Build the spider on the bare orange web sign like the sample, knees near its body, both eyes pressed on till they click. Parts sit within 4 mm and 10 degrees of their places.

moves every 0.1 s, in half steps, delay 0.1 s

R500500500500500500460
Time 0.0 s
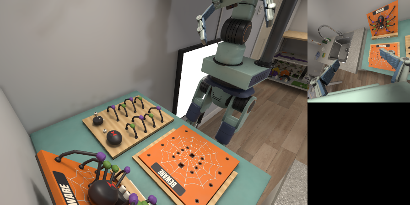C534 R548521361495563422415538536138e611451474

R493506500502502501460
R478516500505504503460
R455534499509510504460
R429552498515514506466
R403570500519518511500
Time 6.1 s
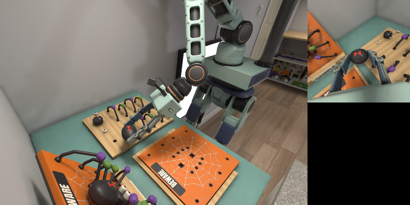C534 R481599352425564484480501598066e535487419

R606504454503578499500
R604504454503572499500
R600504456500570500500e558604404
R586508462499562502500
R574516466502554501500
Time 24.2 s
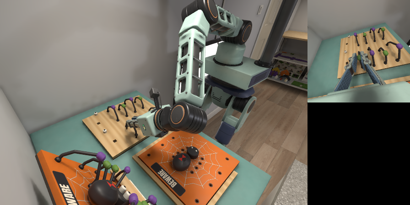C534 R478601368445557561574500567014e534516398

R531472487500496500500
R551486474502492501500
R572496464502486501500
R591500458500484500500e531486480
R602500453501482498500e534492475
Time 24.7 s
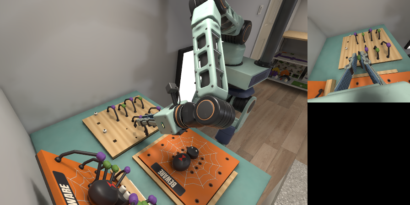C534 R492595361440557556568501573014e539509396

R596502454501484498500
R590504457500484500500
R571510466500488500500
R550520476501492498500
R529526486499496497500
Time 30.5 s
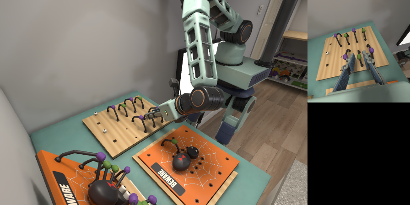C534 R497605383449564557575500566030e532501409

hold
R500500500
hold
R500500500500500500480
hold
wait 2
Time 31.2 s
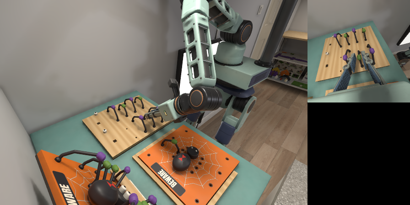C534 R496605384449564557575500566017e531502409

hold
hold
R500498500500500500494
R500488500
R500472500
R502448497500492500500e508464520
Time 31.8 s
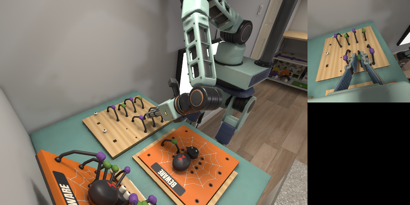C534 R496604384449564557575500566014e532501409

R506426492500484500500e516446530
R513412485498470499500e528424541
R518414476498454496500e537414549
R524434468497438491500e538416562
R529458461495428487500e534422574
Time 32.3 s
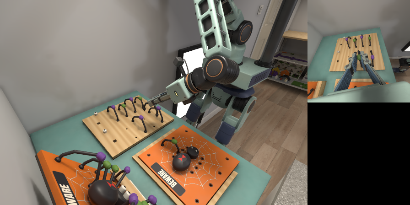C534 R499585380438566543558501582014e538484418

R534480458493422481500e529432582
R535494459497422476500e522446585
R535502459501422474500e515460585
R535502459502420475500e508472580
R535502459505420479500
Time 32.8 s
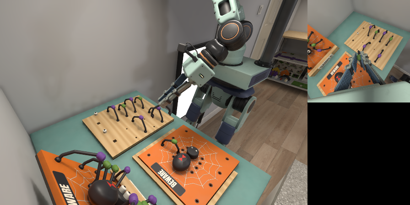C534 R508579369438578494490499599014e545468439

R534500458505420482500
R534500458506420487500e475512558
R534500458502420494500e460526552
R535500459498418499500e451536551
R535498459493418503500e440550553
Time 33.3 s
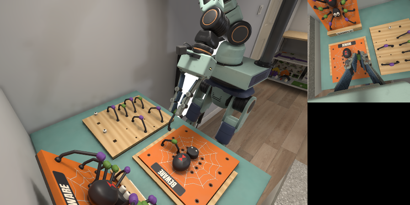C534 R517579358466586462425499566014e541468456

R534498460486422503500e425572558
R534500460481420504500e409606564
R533500462477424501500
R532498464477428499500
R531500465478430497500
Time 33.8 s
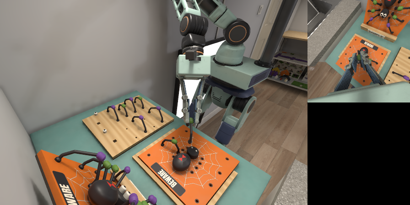C534 R527579347501579439400500498014e520491471

R531504468480428494500
R534512468481428492500
R535526466486428493500
R533544469490434493500
R527562475495444497500
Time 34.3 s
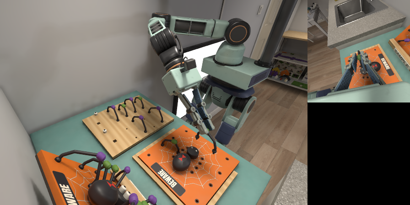C534 R535581338547567443423500437014e506537466

R518570483496462499500
R511566491499480502500
R504554498499492502500
R500534500
R500520500500500500500
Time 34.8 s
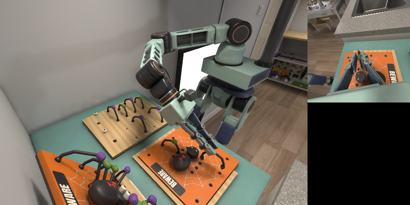C534 R540598334564564459446499416014e507552450

hold
hold
hold
hold
hold
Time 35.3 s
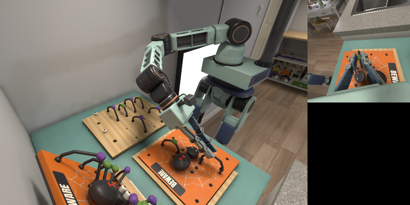C534 R540600334564564459446499416014e507553450

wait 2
R499502502
R499504502
R499508502
R499510502
R499512502
R500512500
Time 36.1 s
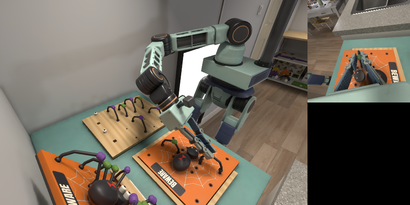C534 R539602334564564459446499416014e507554450

R500512500
R500512500
R500512500
R500510500
hold
